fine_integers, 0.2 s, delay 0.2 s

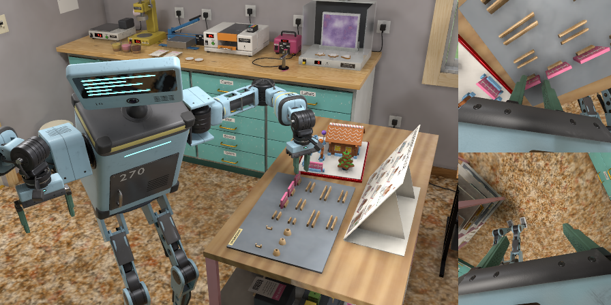R 328 -375 261, 0 0 -100, 0 -100 0, 110. L 341 532 91, 0 1 -100, -18 -98 -1, 32. Base. Camera 1457 -499 1012, -74 47 -49, 56 83 -4
32823,-37500,26080,31410,5,12,11000,34063,53217,9087,-31218,2877,3,3198,0,0,0

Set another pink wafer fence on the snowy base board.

32836,-37497,26078,31416,5,15,11000,37058,46048,9094,-29661,10282,49,3198,3,9,0
